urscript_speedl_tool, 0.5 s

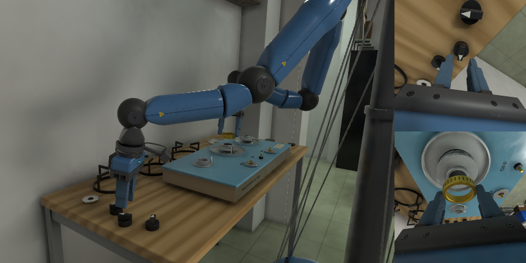R 130 241 1086, -15 93 -35, 92 0 -39, 59. L -178 325 654, -14 99 3, -17 0 -99, 29. Base. Camera 394, 0 22 98, 100 -2 0

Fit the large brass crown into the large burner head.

speedl(in_tool([0.013, -0.001, 0.028, 0.00, 0.00, 0.00]), a=5) # right
rq_move(123) # right
speedl(in_tool([0.003, 0.000, 0.024, 0.00, 0.00, 0.00]), a=5) # left
rq_move(176) # left
set_base([0.000, 0.000, 0.000])
